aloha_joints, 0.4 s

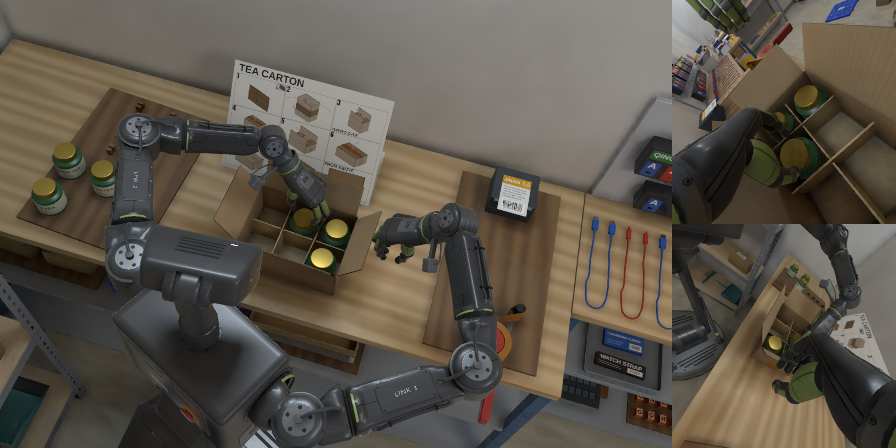R joints 99 36 -91 82 130 -78 -63, 474 -92 244, -1 0 -100, -32 95 0, 18, tips 15 30 125, 21 63 125, 4 63 125, -12 64 121, -28 66 109. L joints 90 52 -100 95 115 -52 -45, 485 171 117, 0 1 -100, -21 98 1, 48, tips 15 -14 124, 24 -77 125, 6 -78 125, -10 -43 56, -22 -41 51. Torso joints 426. Base. Camera -219 -421 1582, 43 30 -85, 66 -75 7
[1.576, 0.911, -1.738, 1.665, 2.003, -0.911, -0.794, 0.50, 0.015, -0.014, 0.124, 0.024, -0.077, 0.125, 0.006, -0.078, 0.125, -0.010, -0.043, 0.056, -0.022, -0.041, 0.051, 1.735, 0.620, -1.580, 1.439, 2.266, -1.368, -1.103, 0.19, 0.015, 0.030, 0.125, 0.021, 0.063, 0.125, 0.004, 0.063, 0.125, -0.012, 0.064, 0.121, -0.028, 0.066, 0.109, 0.426, 0.000, 0.000, 0.000]

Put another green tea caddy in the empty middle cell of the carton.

[1.743, 1.023, -1.678, 1.707, 2.096, -1.114, -0.777, 0.65, 0.015, -0.008, 0.125, 0.024, -0.085, 0.125, 0.006, -0.086, 0.125, -0.010, -0.041, 0.062, -0.021, -0.040, 0.056, 1.737, 0.620, -1.580, 1.441, 2.266, -1.368, -1.100, 0.19, 0.015, 0.030, 0.125, 0.021, 0.063, 0.125, 0.004, 0.064, 0.125, -0.012, 0.065, 0.121, -0.028, 0.067, 0.109, 0.426, 0.000, 0.000, 0.000]
